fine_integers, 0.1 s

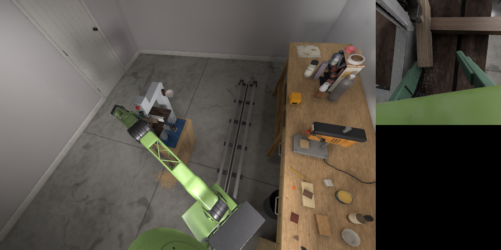R 1002 18 1027, -35 -42 -84, -77 64 0, 82. Base. Camera -12 44 2181, 49 -23 -84, -63 -76 -16
100178,1785,102663,11006,-23519,3296,8164,0,0,0

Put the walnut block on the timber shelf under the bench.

99962,1515,102393,11150,-23467,3340,7206,-3,-7,-2
